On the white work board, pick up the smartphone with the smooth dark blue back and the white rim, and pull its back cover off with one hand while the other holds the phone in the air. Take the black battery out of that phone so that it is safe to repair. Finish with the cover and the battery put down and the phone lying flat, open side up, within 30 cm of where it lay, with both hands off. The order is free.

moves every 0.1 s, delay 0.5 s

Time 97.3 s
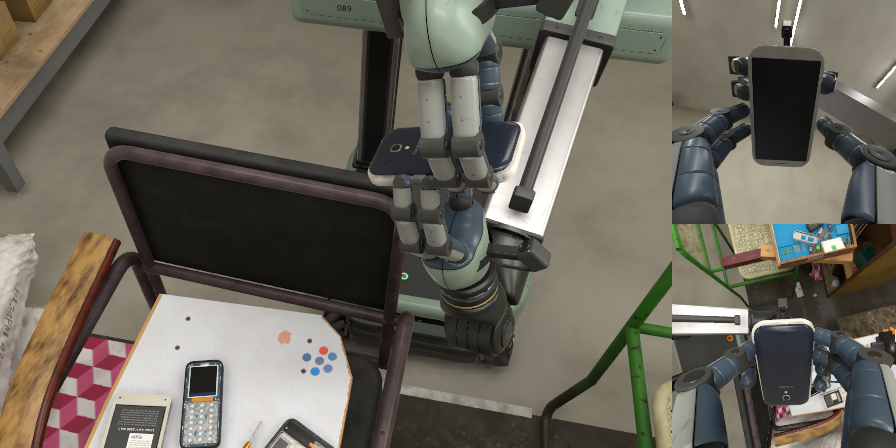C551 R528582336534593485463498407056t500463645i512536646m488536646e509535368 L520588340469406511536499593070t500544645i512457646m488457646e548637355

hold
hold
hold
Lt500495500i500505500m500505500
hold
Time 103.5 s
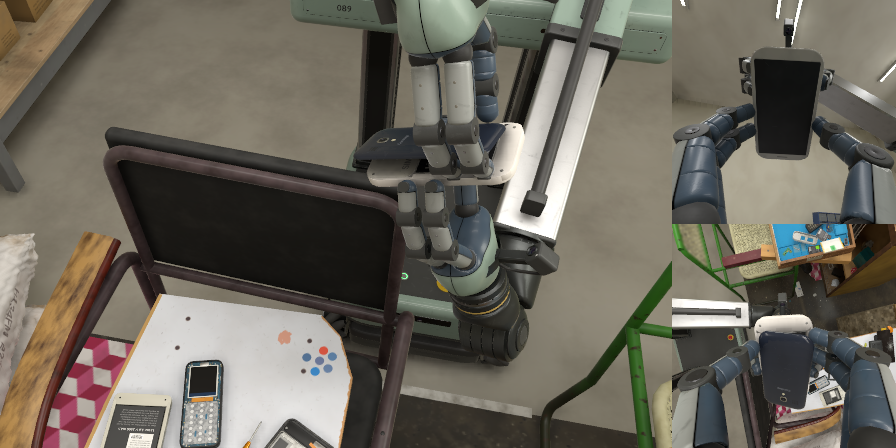C551 R526579337534593485463498407051t500465646i512533646m488533646e508533369 L520590339463408511535498594058t500538645i512463646m488463646e552638354

hold
Rm500499500
hold
R501499500500500501500 L500499500500500501500
R501499500501500503500 L500499501501500503500
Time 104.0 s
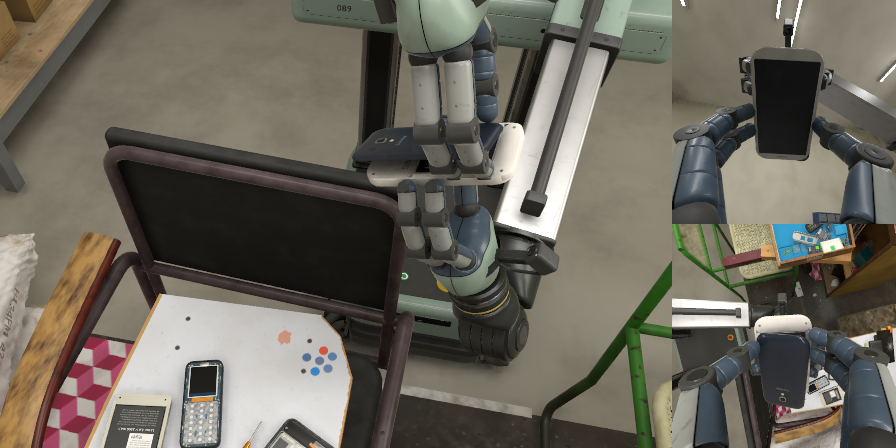C551 R526579337534593485463498407051t500466646i512533647m488534647e508533369 L520590339464408511535498594058t500538645i512463646m488463646e552638354

R502500500502500505500 L499499501502500505500
R502500500502500506500 L499499501502500506500
R503500500502500506500 L499499501502500506500
R502500500502500505500 L499499501502500505500
R502500500502500504500 L499498501502500504500
R501500500501500503500 L499498501501500503500
hold
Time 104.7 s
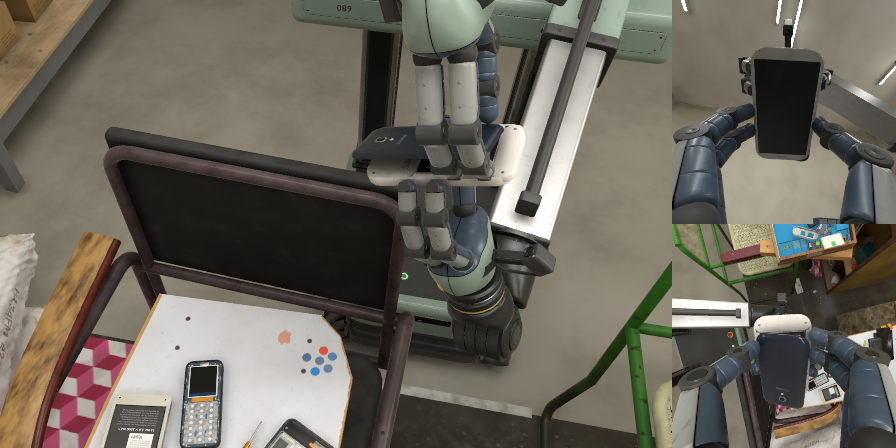C551 R527579337531594486463498407051t500466646i512534646m488533647e509533368 L520590339467406510535498594058t500538645i512463646m488463646e550639355

R500499500
hold
hold
R500500500501500499500
R500500500503499498500t500499500m500501500
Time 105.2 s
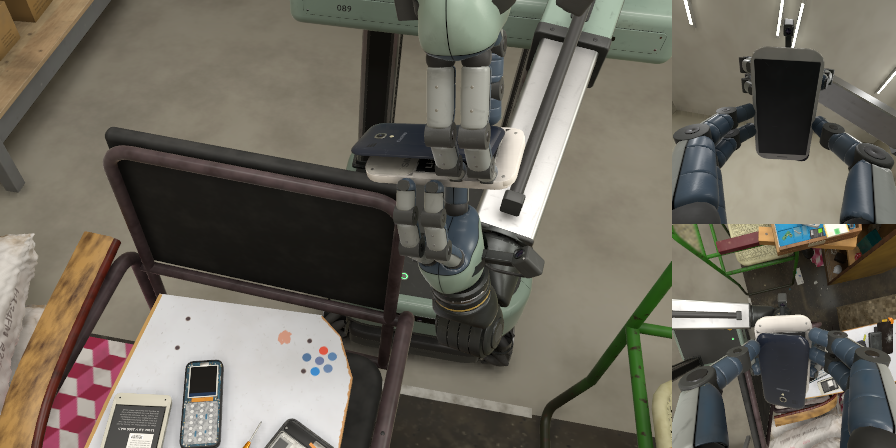C551 R527580337525596489464498407051t500466646i512534646m488533647e513532366 L520590339473404508535498594058t500538645i512463646m488463646e547640356

R500501499504499497500
R500501499504498497500t500498500i500501500m500502500
R500501499504499498500t500499500
R500500499503499499500t500498500i500502500m500502500
R500500499503499499500
R500500499t500498500i500502500m500502500
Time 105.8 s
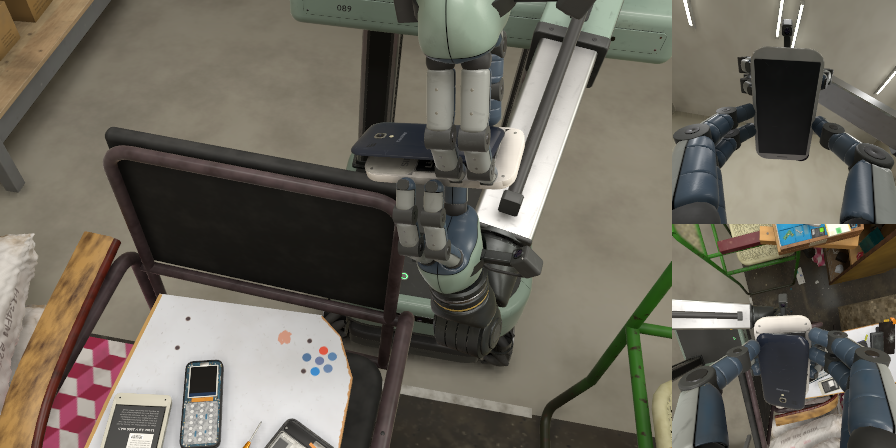C551 R527580337525596490464500407051t500465646i512534646m488533647e513532365 L520590340473404508535498594058t500538645i512463646m488463646e546640356

R500500499502499499500
R499499499
R498496500499500501500
R497494502496501502500t500501500i500499500m500499500
R494494505494502502500t500505500i500497500m500496500
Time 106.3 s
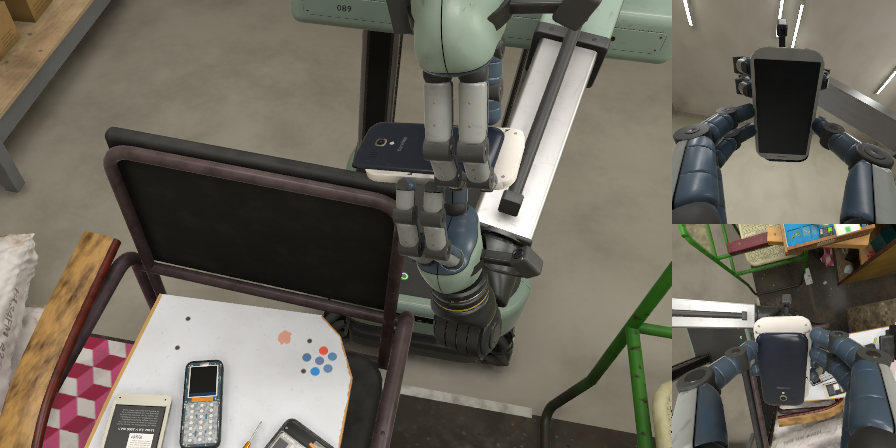C551 R527581336528596496466506406055t500463645i512535646m488535647e512532362 L520590339473404508535498594058t500538645i512463646m488463646e546640356

R492495507493502502500i500495500m500495500
R488498508495502502500t500502500i500499500m500498500
R488500509t500508498i500493499m500493499 L500499500
R489502507t500502500i500497500m500497500
R491503505t500506499i500496499m500495499
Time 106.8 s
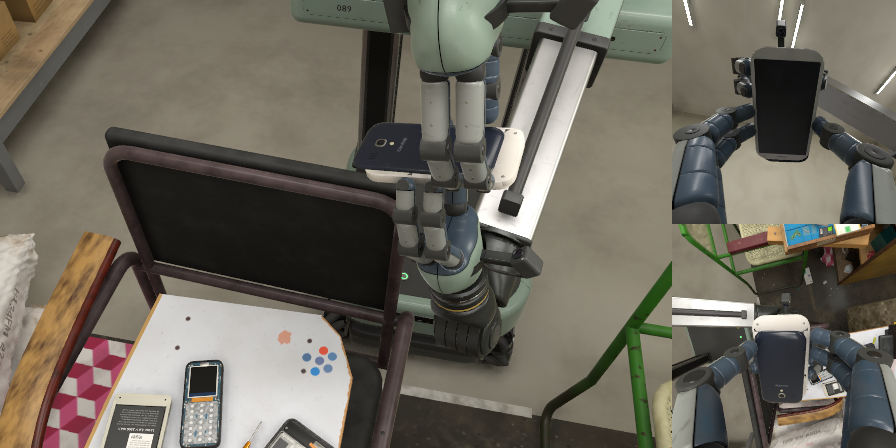C551 R526580336527596495466505406056t500463645i512536646m488536647e511532361 L520590339473404508535498594058t500538645i512463646m488463646e546640356

R494502503t500499501i500500501m500500501
Rm500501500
hold
hold
R501501501t500499500
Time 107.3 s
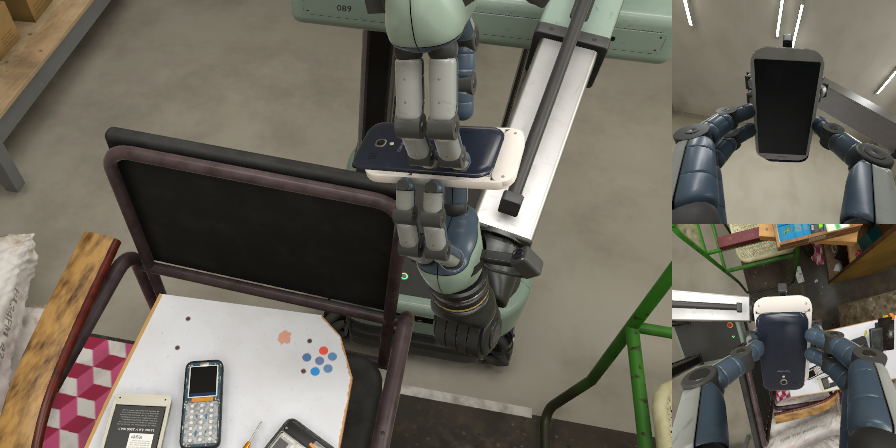C551 R522580339525596489464499407043t500470645i512530646m488530646e509532368 L520590339473404508535498594058t500538645i512463646m488463646e546640356

R502503501
R502504500
R502504500
R501503500
R501502500
R499501500
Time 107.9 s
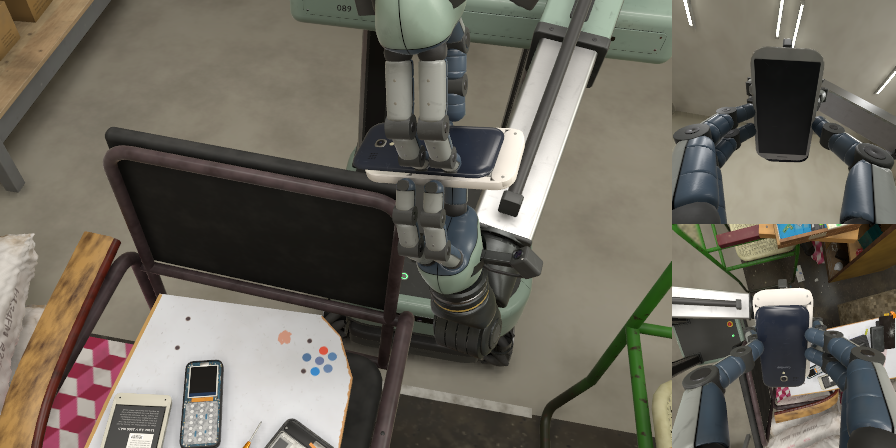C551 R521581339525596489464499407044t500469645i512530647m488530646e507532369 L520590339473404508535498594058t500538645i512463646m488463646e546640356

R497501500
R495501501
R494502501
R493502502
R492502502i500500499
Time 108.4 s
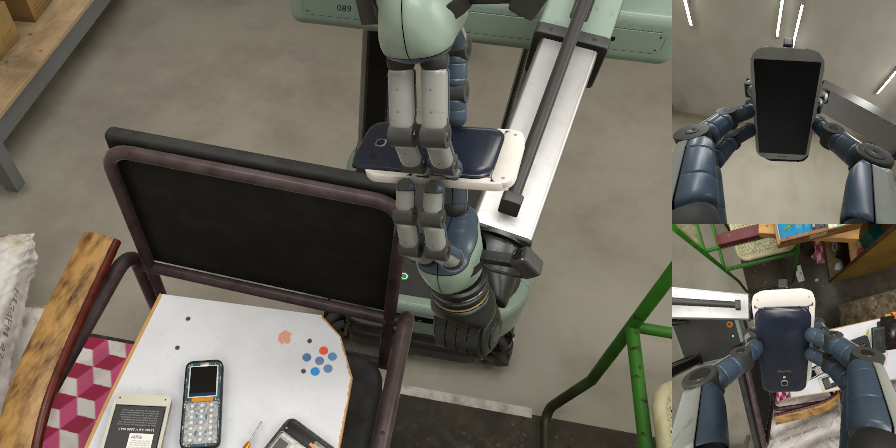C551 R521582339525596489464499407044t500469645i512530647m488530646e508534369 L520590339473404508535498594058t500538645i512463646m488463646e546640356

R491502503
R492502503
R493502503
R495501503
R496500502
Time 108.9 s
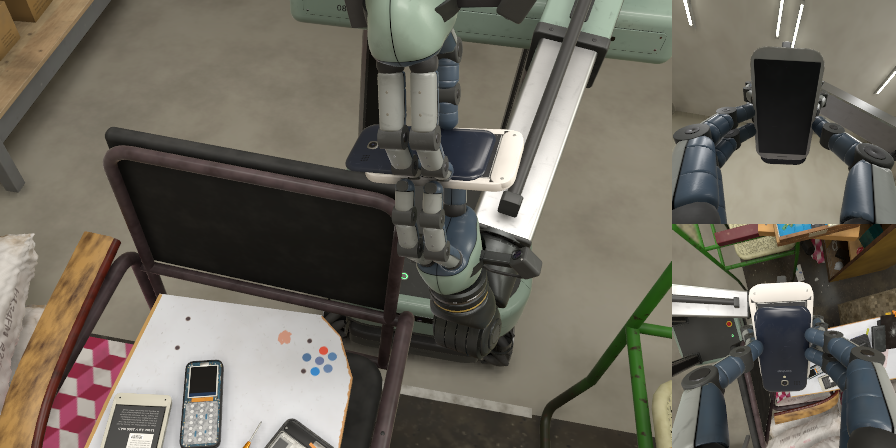C551 R519583339525596489464499407044t500469645i512530647m488530646e506535369 L520591339473404508535498594058t500538645i512463646m488463646e546640356

R498498502i500500501
R499496501
R499495501
R499494501
R499494501
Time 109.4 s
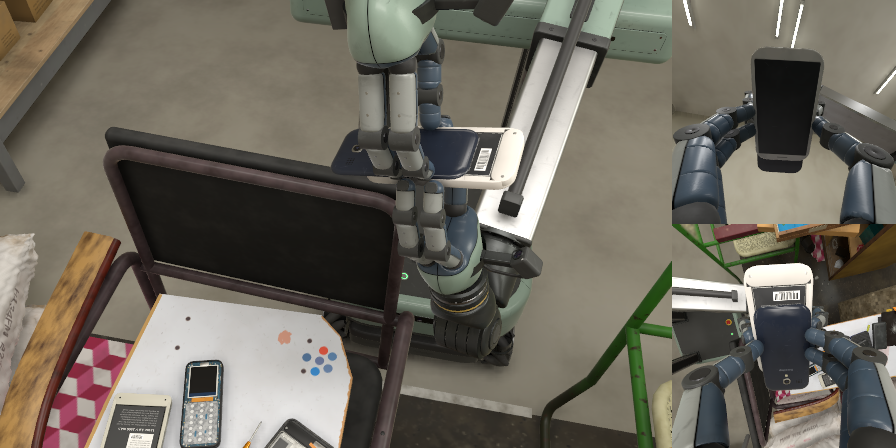C551 R516584340525596489464499407044t500470645i512530646m488530646e504535370 L520590339473404508535498594058t500538645i512463646m488463646e546640356

R499495500
hold
hold
hold
R492502503t500494500i500506500m500506500
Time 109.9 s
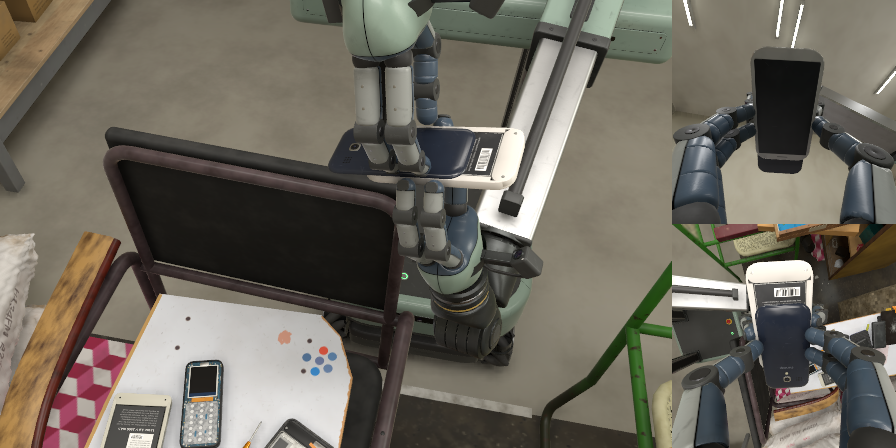C551 R516583341525596489464499407044t500469645i512530647m488530646e503535370 L520590339473404508535498594058t500538645i512463646m488463646e546640356

R484505506t500489500i500511500m500511500
R476507509499499500500m500510500
R474509509
R478512507500499500500
R486515505
R493514503
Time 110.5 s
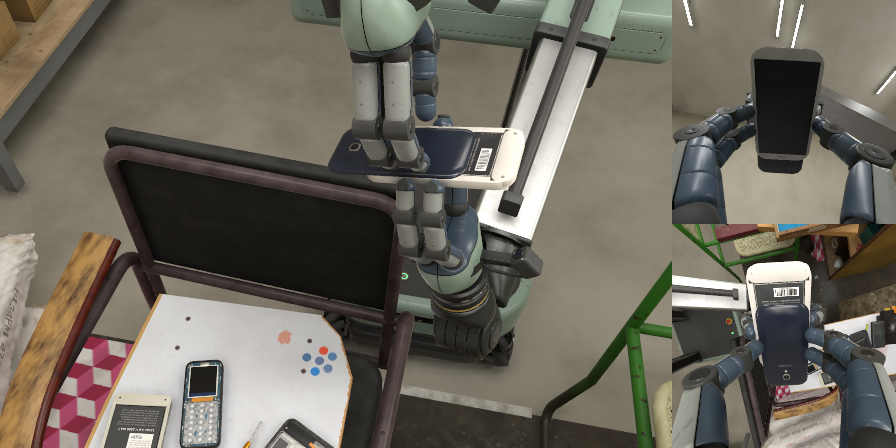C551 R515582341525596489464499407046t500468645i512531647m488531646e502534370 L520590339473404508535498594058t500538645i512463646m488463646e546640356

R499511501
hold
R501503500
hold
hold
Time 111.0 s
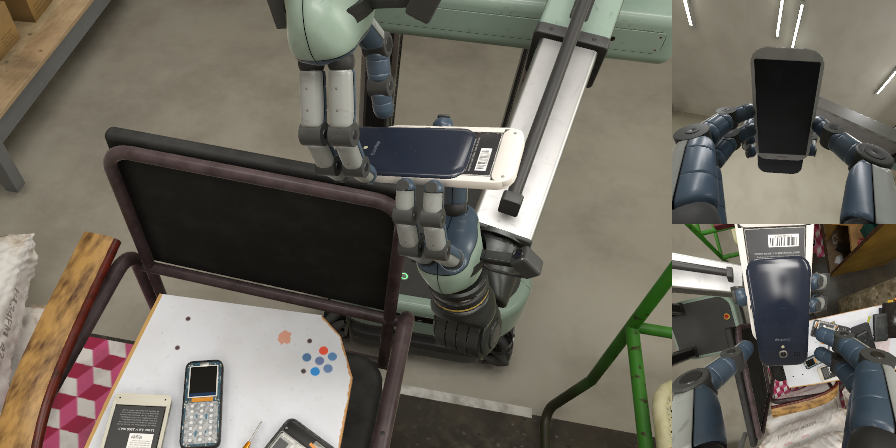C551 R506587344526596489465499406065t500458645i512541647m488541646e495538373 L520590339473404508535498594058t500538645i512463646m488463646e546640356

hold
Rt500505500i500495500m500495500
hold
Rt500505500m500495500
Rt500501500i500499500m500499500
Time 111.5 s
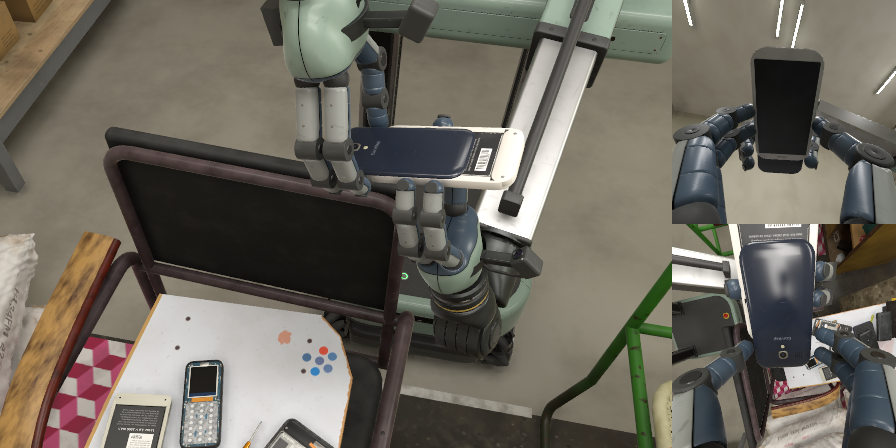C551 R505590344526596489465499406065t500458645i512541647m488541646e494541373 L520590339473404508535498594058t500538645i512463646m488463646e546640356

Rt500504500i500498500m500497500
Rt500507499i500495499m500495499
Rt500508499i500494499m500494499
Rt500508499i500493499m500493499
Rt500508499
Rt500508499m500493500
hold
Rt500506499i500494499m500494500
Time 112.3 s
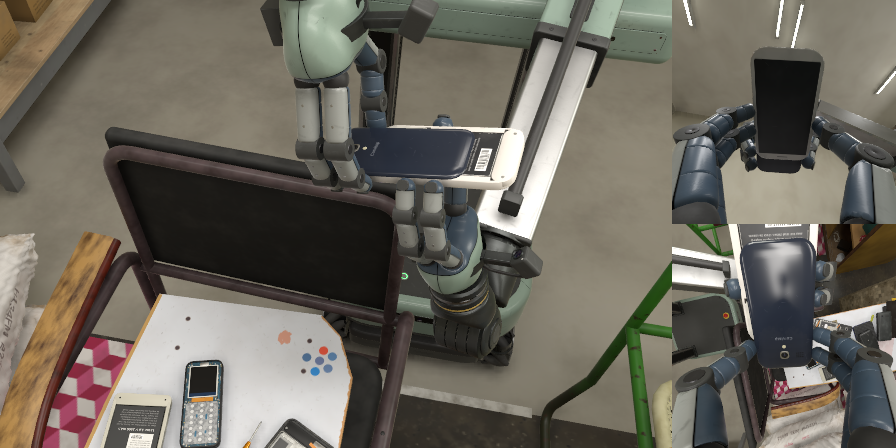C551 R505590344526596489465499406057t500463646i512537647m488537646e494541373 L520590339473404508535498594058t500538645i512463646m488463646e546640356

Rt500504500i500495500m500496500
Rt500502500i500496500m500497500
R501499500499500500500t500499500i500499500m500499500
R501499500498500501500t500495500i500503500m500504500
Rt500494500i500504500m500505500
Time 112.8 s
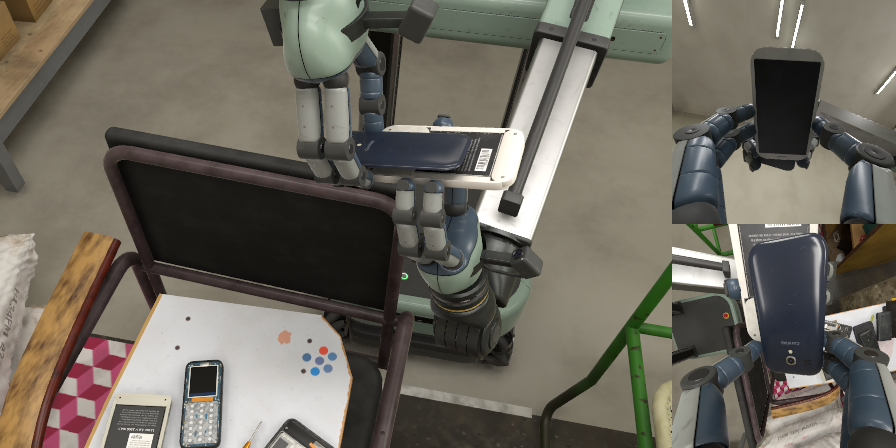C551 R505590344526596489465499406044t500470645i512532646m488531646e494541373 L520590339473404508535498594058t500538645i512463646m488463646e546640356

R500499500498500501500t500492500i500506500m500508500
R500500500497501501500t500495500i500505500m500505500
R500500500496501501500t500495500i500505500m500505500
R501500501496501501500
R501500501496501502500t500495500i500505500m500505500
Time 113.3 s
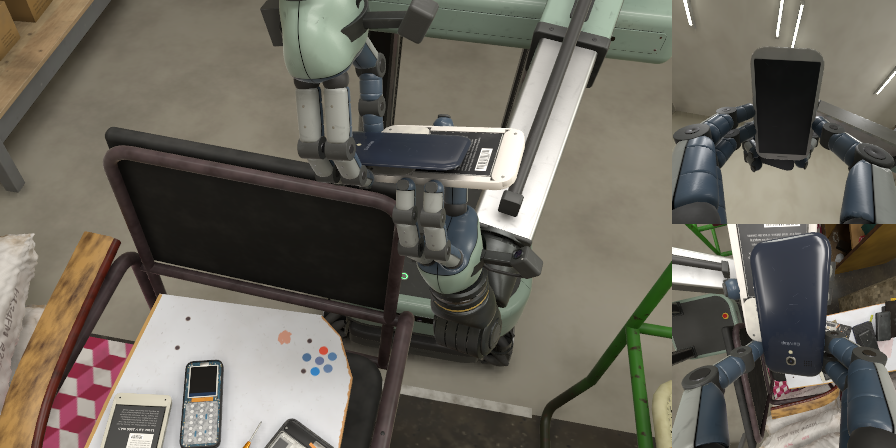C551 R505590344525596488465498406044t500470645i512531646m488530646e495541374 L520590339473404508535498593058t500538645i512463646m488463646e546640356

R501500501496501502500
R501500501496501502500
hold
R500500501499501500500
hold
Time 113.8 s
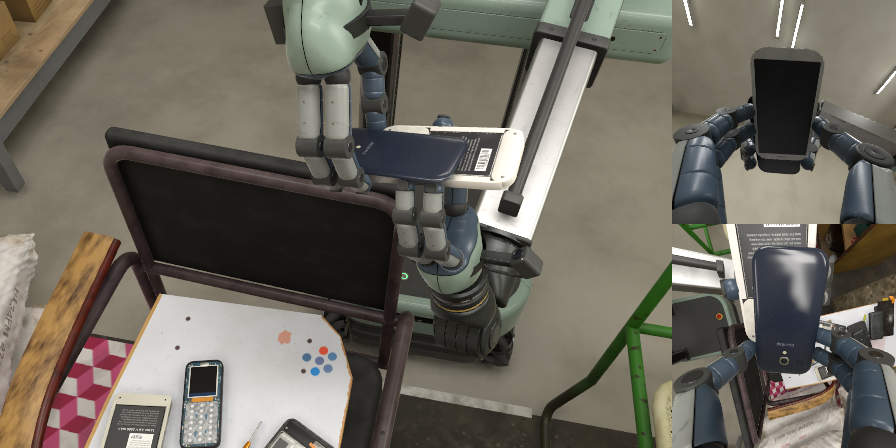C551 R505590344524596484464493407059t500461645i512538646m488537646e495541376 L520590339473404508535498594058t500538645i512463646m488463646e546640356

hold
R500499500
hold
R500499500500502499500
R500499501500504498500
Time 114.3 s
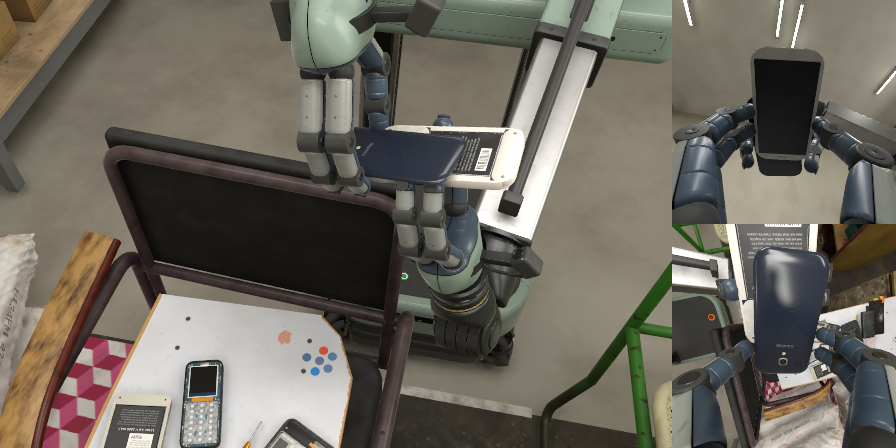C551 R506590344521595479463488408066t500458645i512541646m488541646e497542379 L520590339473404508535498594058t500538645i512463646m488463646e546640356

R499500501500507497500
R498500501500509496500
R498500500500509496500
R499500500500507496500
hold
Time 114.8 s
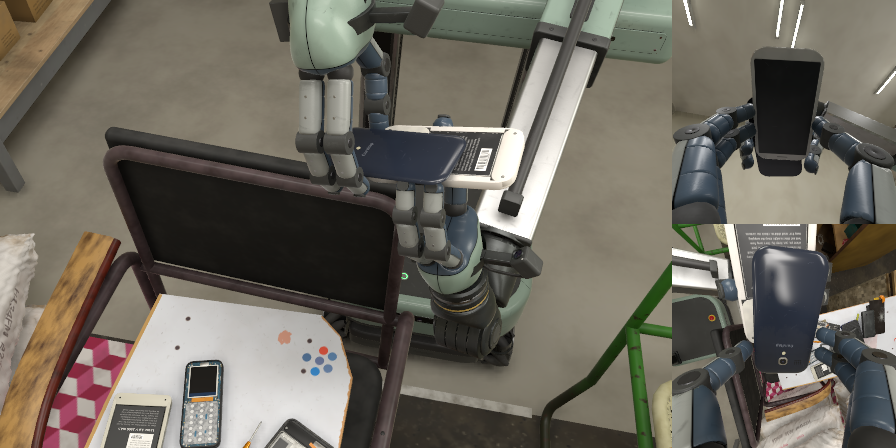C551 R505591344522595479462489408066t500458645i512541646m488541646e497542379 L520590339473404508535498594058t500538645i512463646m488463646e546640356

hold
hold
R501499501500501502500
R501498501500501503500
R501498501499502504500
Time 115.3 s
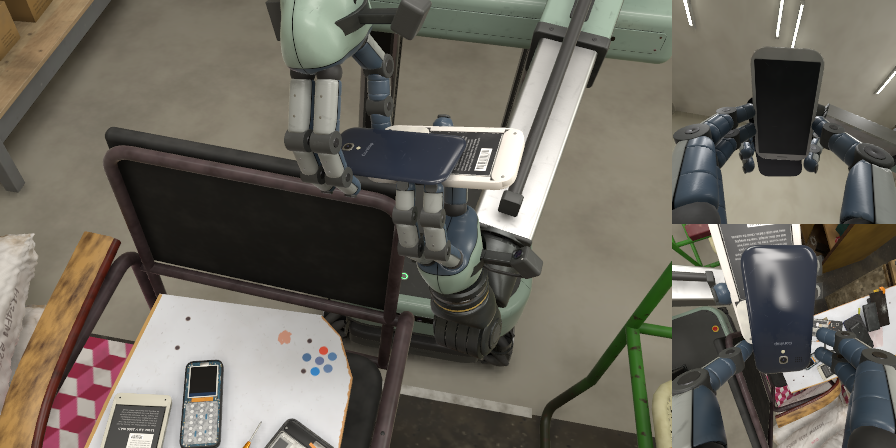C551 R505591344524594477452491413066t500458645i512541646m488541646e495543381 L520590339473404508535498594058t500538645i512463646m488463646e546640356

R501498501499501504500
hold
hold
hold
Rt500505500i500495500m500495500
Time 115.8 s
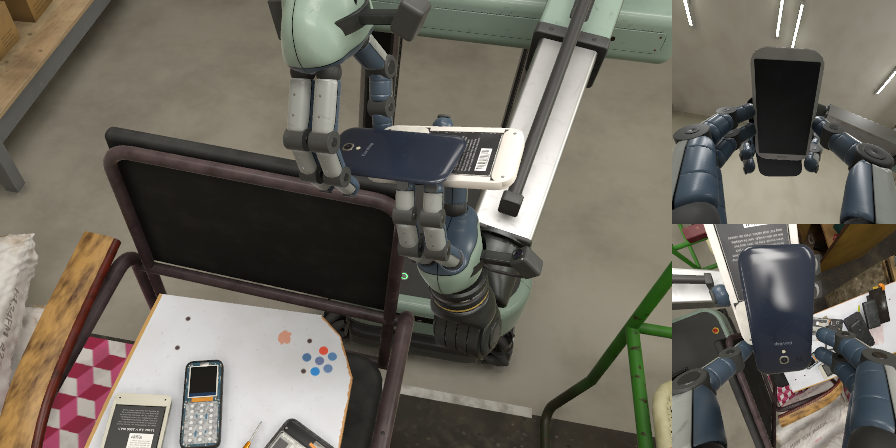C551 R505591344523594476450491414066t500458645i512541646m488541646e495543381 L520590339473404508535498594058t500538645i512463646m488463646e546640356

hold
Rt500505500i500495500
Rt500501500i500499500m500499500
Rt500504500i500497500m500497500
Rt500505500i500497500m500496500
hold
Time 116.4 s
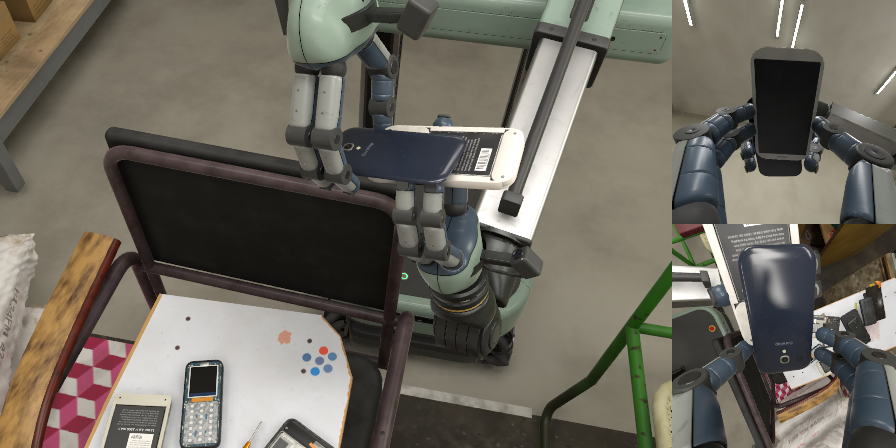C551 R505591344520595475449488414063t500460645i512540646m488539646e497543382 L520590339473404508535498594058t500538645i512463646m488463646e546640356

Rt500504500i500496500m500496500
Rm500496500
Rt500504500i500496500
hold
hold
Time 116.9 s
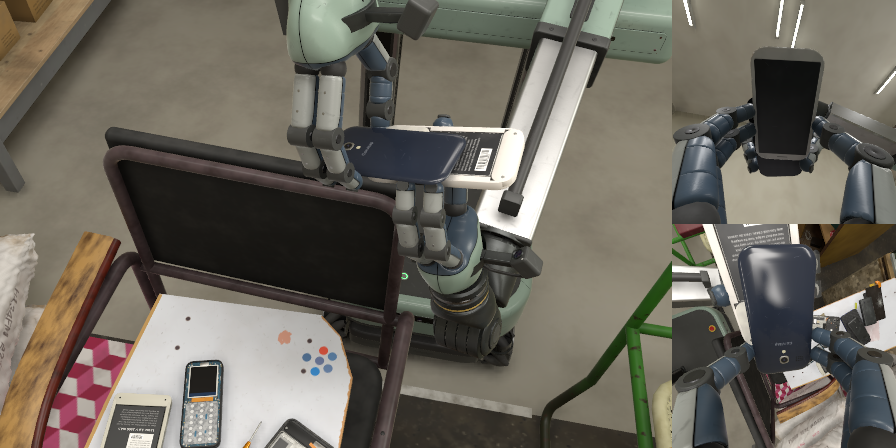C551 R505591344520595475449488414055t500464645i512536646m488536646e497543382 L520590339473404508535498594058t500538645i512463646m488463646e546640356

R500498500
R500497500t500503499
R500496500
R500496501t500502500
R499495501t500503500
R499494501
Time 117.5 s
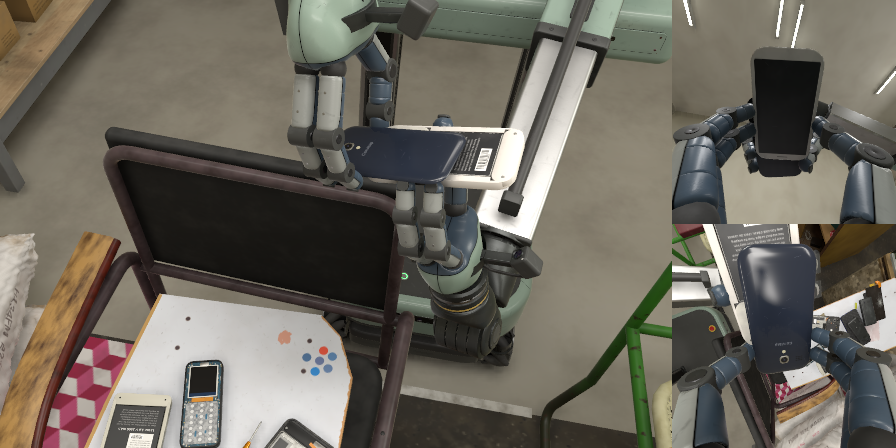C551 R505591344520595475449488414054t500465645i512536647m488535647e497543382 L520590339473404508535498594058t500538645i512463646m488463646e546640356

hold
hold
hold
Li500522496
hold
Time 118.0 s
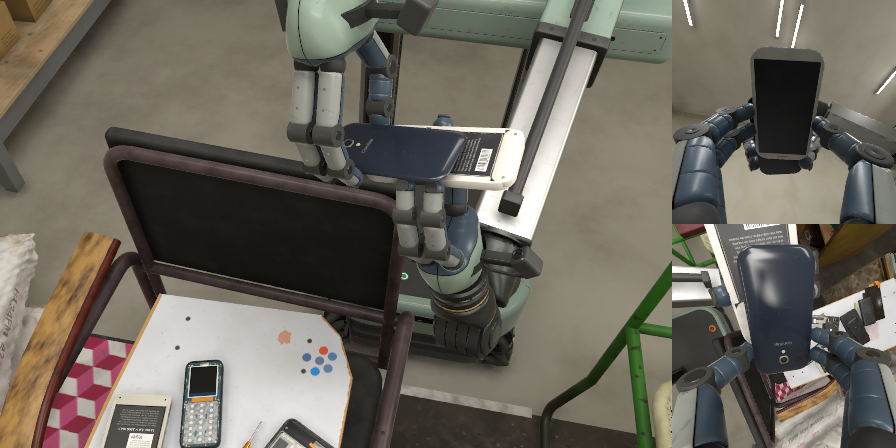C551 R505590344520595475449488414054t500464645i512535647m488535647e497542382 L520590339473404508535498594058t500538645i512463646m488463646e546640356

hold
R497494501
R492490503
R480489505500499501500
R469493508500499502500
R458497510500498503500
R451500512499497504500
R448504513499496504500
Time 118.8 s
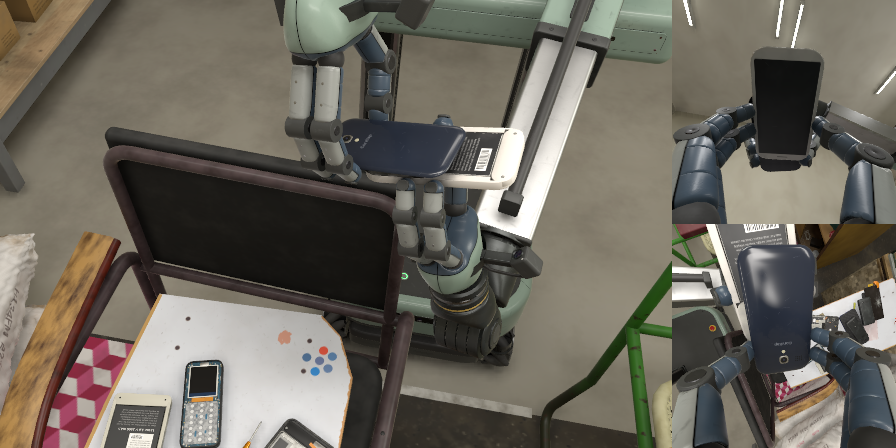C551 R504588344520595475449488414054t500464645i512535647m488535647e497541382 L520590339473404508535498594058t500538645i512463646m488463646e546640356

R447510513499496505500
R450522513499495506500
R454533512499495507500i500498500m500497500
R462545511499494508500
R469552509499494508500
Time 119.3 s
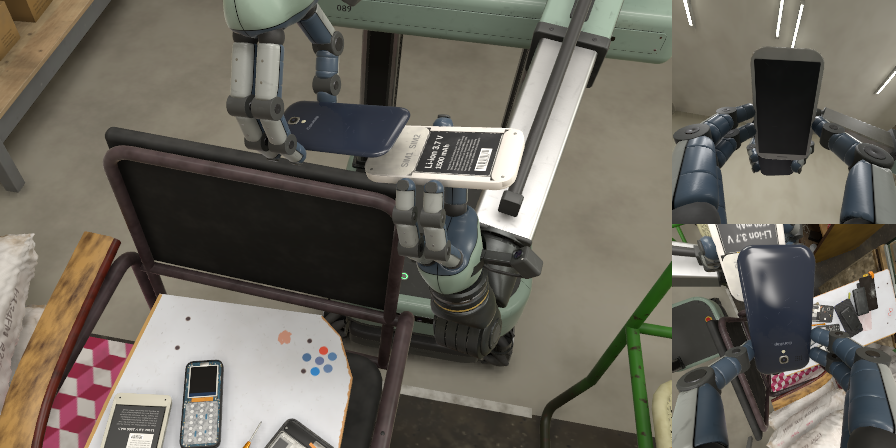C551 R491586348518595476452487413054t500464645i512535647m488535647e487538384 L520590339473404508535498594058t500538645i512463646m488463646e546640356

R474557508499494508500i500497499
R476560508499494508500
R476561508499493508500
R477561508499493508500
R477560507499493508500
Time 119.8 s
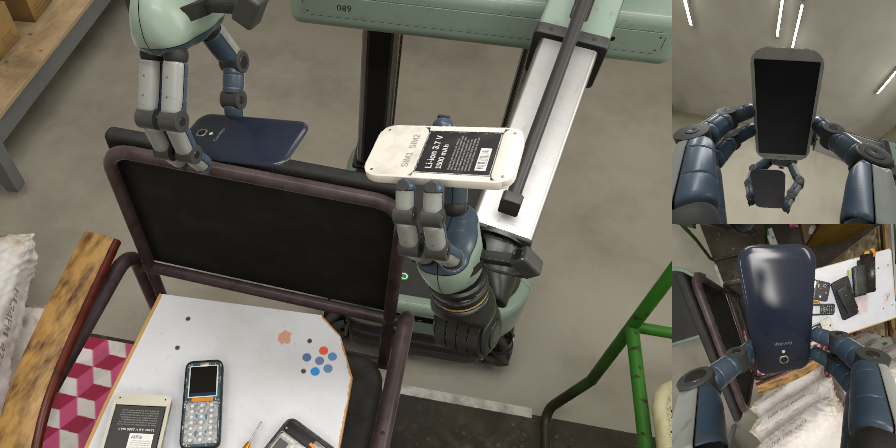C551 R471596353512596475459482410054t500464645i512536647m488535647e473547389 L520590339473404508535498594058t500538645i512463646m488463646e546640356

R477560507498494508500
R477560507498494508500
R478560508498494508500
R480558507499494507500m500497499
R483555506499495506500
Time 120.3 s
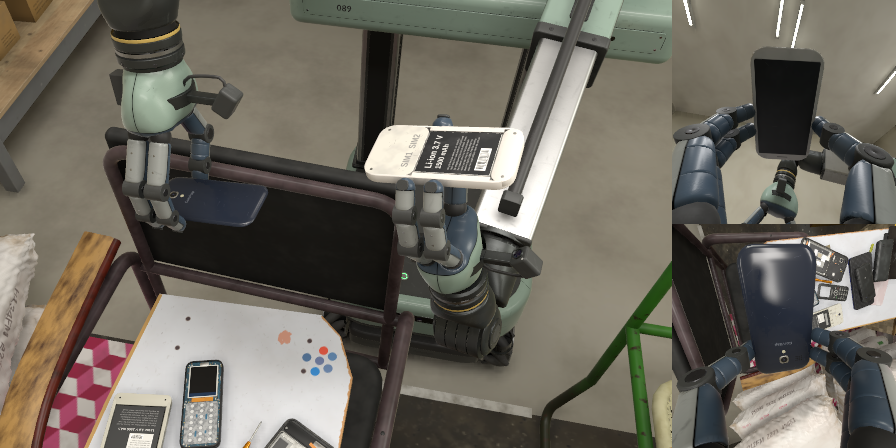C551 R460622356504597475470477407054t500465645i512535647m488535647e469568393 L520590339473404508535498594058t500538645i512463646m488463646e546640356

R489551504
R493547503500498503500
R497543502
R499539501m500496500
R500531500
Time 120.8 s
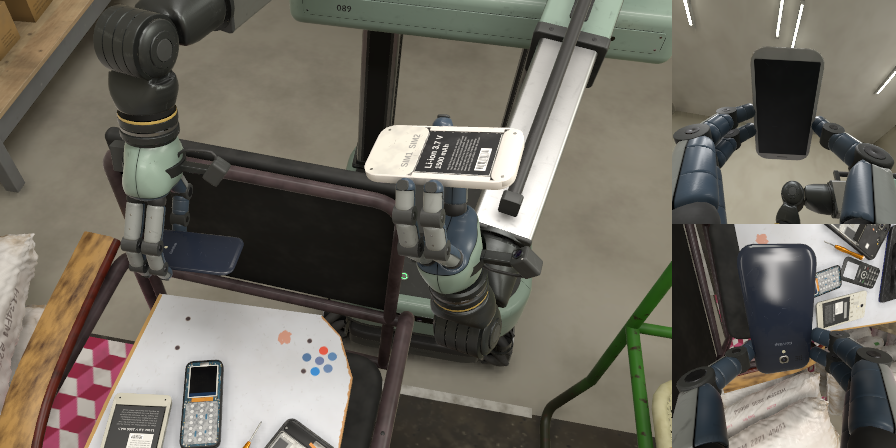C551 R450647359496596472482472406054t500465645i512535647m488535647e465589397 L520590339473404508535498594058t500538645i512463646m488463646e546640356

R500523500t500504500
R501512500
R501505501
Rt500503499m500497499
hold
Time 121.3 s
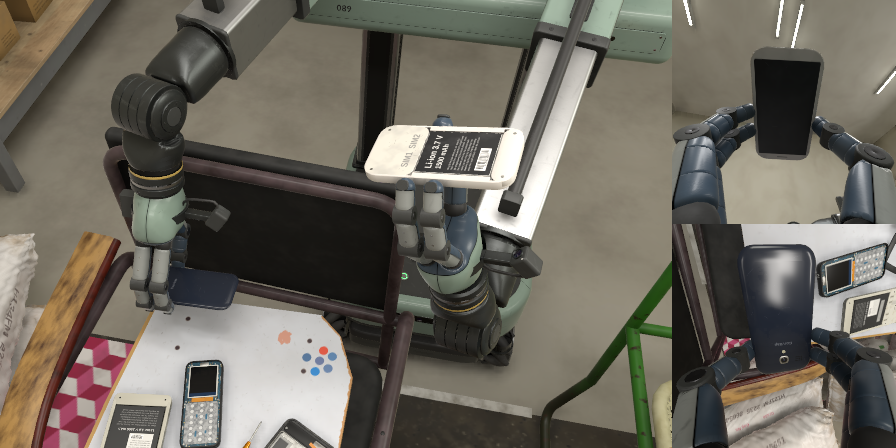C551 R447668360493596472486471405054t500465645i512535647m488535646e464606398 L520590339473404508535498594058t500538645i512463646m488463646e546640356

R500499500
hold
R500502500t500504500m500496500
R500506500
R500510500
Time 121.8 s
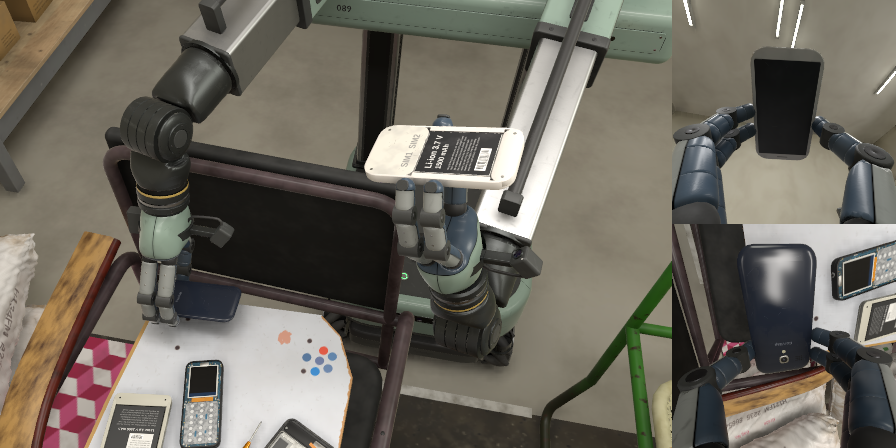C551 R447674360493596472486471405054t500465646i512536646m488535647e464611398 L520590339473404508535498594058t500538645i512463646m488463646e546640356

R500512501
R501512501
R501511501
R501508500t500503500m500497500
R500506500
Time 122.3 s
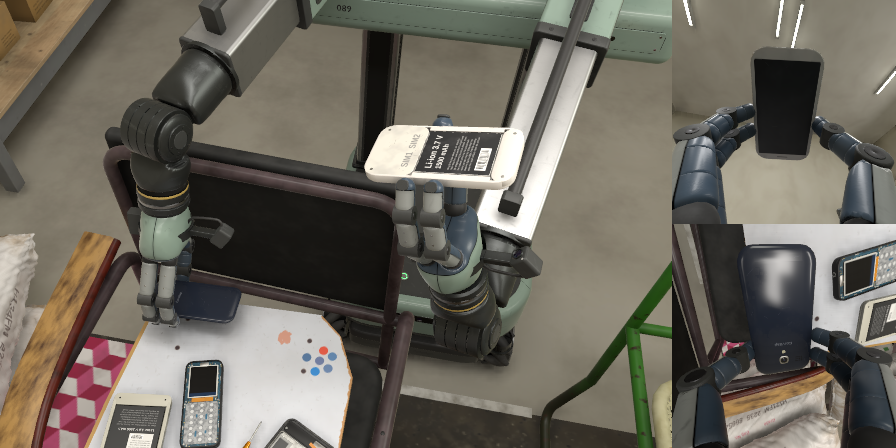C551 R447675360493596472486471405054t500465645i512535646m488535647e464611398 L520590339473404508535498594058t500538645i512463646m488463646e546640356

R500504500
Ri500498500m500497499
hold
hold
hold
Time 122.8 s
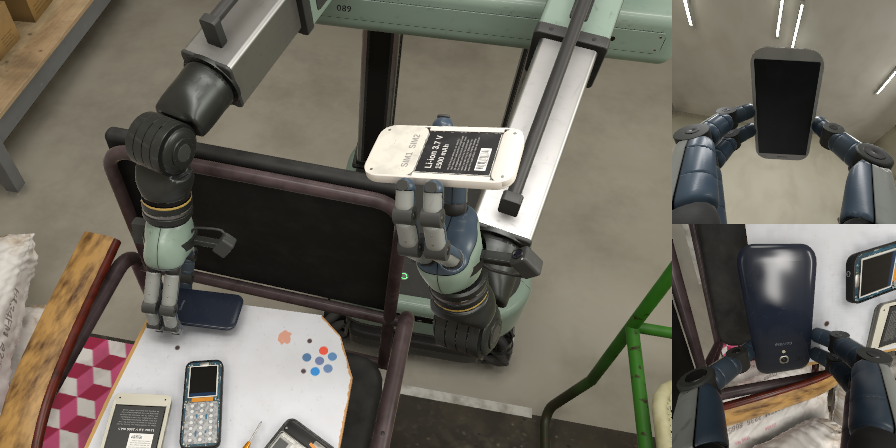C551 R447680360493596472486471405054t500465645i512535646m488535647e464616398 L520590339473404508535498594058t500538645i512463646m488463646e546640356

R500500500t500502500m500498500
Rt500501500i500499500m500499500
Rt500499500i500501500m500501500
Rt500497500i500504500m500503500
Rt500497500m500504500
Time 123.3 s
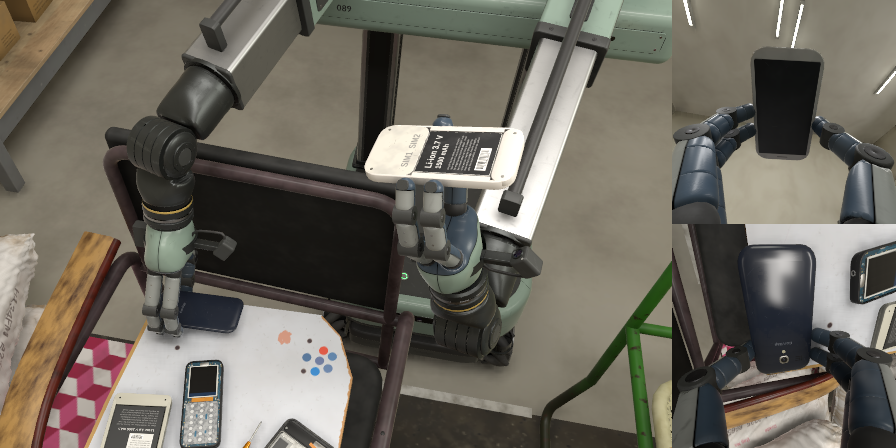C551 R447681360493596472486471405054t500464646i512536647m488535646e464617398 L520590339473404508535498594058t500538645i512463646m488463646e546640356

Rm500503500
Ri500502500m500501500
Rt500499500
Rt500493500i500506500m500505500
Rt500491500i500507500m500508500
